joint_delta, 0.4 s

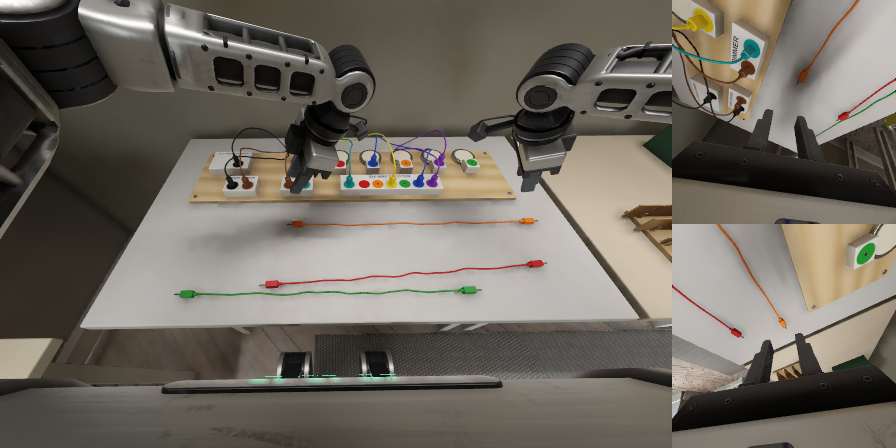R joints 108 58 -118 104 75 -93 -32, 443 -391 145, 3 -47 -88, 97 -19 14, 32. L joints 101 7 -108 85 93 -101 -1, 445 77 145, 3 47 -88, -96 -22 -15, 32. Torso joints 382. Base. Head -1 55. Camera 112 -1 464, 57 -1 -82, -1 -100 0

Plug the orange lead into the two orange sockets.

R423489428452349497402500 L452382381398513463376500 B500500500
